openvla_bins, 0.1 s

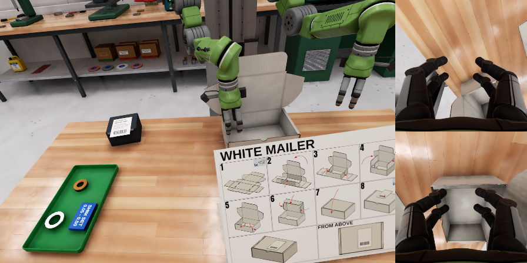R 120 -26 792, 17 76 63, -6 -63 77, 53, tips 19 -34 146, 18 35 147, -18 34 147, -18 -34 146. L 488 -110 741, 10 77 64, -53 58 -62, 52, tips 19 34 147, 18 -34 146, -18 -34 146, -18 34 147. Base. Camera 601, -10 -77 -63

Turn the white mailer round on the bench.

129 131 131 128 129 127 108 128 128 128 128 128 128 128 128 128 128 128 128 128 128 128 128 128 128 106 128 128 128 128 128 128 128 128 128 128 128 128 128 128 128
